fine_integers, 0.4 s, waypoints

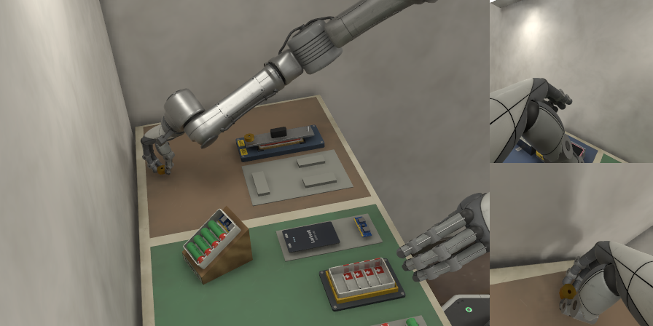R 566 -763 32, 0 -1 -100, 23 -97 1, 20, tips 15 31 134, 26 67 135, 7 66 135, -11 44 66. L 611 68 340, 53 -61 -59, -85 -35 -40, 104, tips 9 10 133, 25 -112 135, 7 -113 135, -11 -113 131. Base. Camera 1149 425 944, -48 -66 -58, -76 64 -10
56581,-76262,3183,31135,3650,-88,1952,1534,3078,13371,2620,6662,13531,673,6638,13490,-1058,4357,6644,61099,6774,34016,20636,-16991,13437,10370,877,987,13310,2490,-11247,13484,652,-11254,13531,-1135,-11317,13131,0,0,0

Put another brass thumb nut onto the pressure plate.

54821,-75537,8258,30291,6430,216,449,1634,4629,12974,2424,5812,13281,674,5988,13240,-1058,4470,6158,61049,6783,34038,20650,-17006,13423,10370,877,986,13311,2493,-11248,13484,652,-11251,13532,-1135,-11317,13131,-4,17,3
